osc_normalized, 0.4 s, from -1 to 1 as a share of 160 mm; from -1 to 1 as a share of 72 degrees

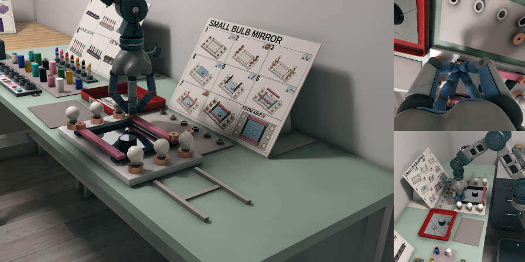R 554 -7 64, 0 0 -100, -51 -86 0, 8, tips 0 -13 154, 14 0 155, 0 13 155, -13 0 154. Camera -69 -1047 501, 58 72 -38, 79 -62 4

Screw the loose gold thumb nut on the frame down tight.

[-0.003, 0.004, 0.013, -0.001, 0.000, -0.011, 1.00, 0.000, 0.000, 0.000, 0.000, 0.000, 0.000, 0.000, 0.000, 0.000, 0.000, 0.000, 0.000]
